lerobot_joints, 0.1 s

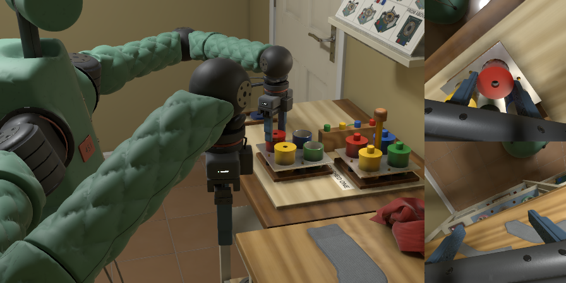R joints 114 86 -85 136 -68 108 -127, 447 -424 1124, 0 0 -100, 0 100 0, 110. L joints 80 64 -76 126 90 -96 24, 610 287 939, 0 -1 -100, 62 79 -1, 59. Torso joints 582. Base. Camera 436 -1180 1603, 0 91 -42, 100 -1 -4
{"right_j1.pos": 113.6, "right_j2.pos": 86.5, "right_j3.pos": -84.6, "right_j4.pos": 136.2, "right_j5.pos": -67.5, "right_j6.pos": 108.4, "right_j7.pos": -126.5, "right_grip.pos": 100, "left_j1.pos": 80.1, "left_j2.pos": 63.7, "left_j3.pos": -76.1, "left_j4.pos": 126.4, "left_j5.pos": 89.6, "left_j6.pos": -96.0, "left_j7.pos": 23.9, "left_grip.pos": 53, "t1.pos": 582.3, "forward.pos": 0.0, "left.pos": 0.0, "turn_left.pos": 0.0}

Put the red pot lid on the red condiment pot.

{"right_j1.pos": 113.6, "right_j2.pos": 86.4, "right_j3.pos": -84.6, "right_j4.pos": 136.1, "right_j5.pos": -67.5, "right_j6.pos": 108.4, "right_j7.pos": -126.5, "right_grip.pos": 100, "left_j1.pos": 80.0, "left_j2.pos": 63.7, "left_j3.pos": -76.1, "left_j4.pos": 126.4, "left_j5.pos": 89.5, "left_j6.pos": -95.9, "left_j7.pos": 23.9, "left_grip.pos": 46, "t1.pos": 582.3, "forward.pos": 0.0, "left.pos": 0.0, "turn_left.pos": 0.0}
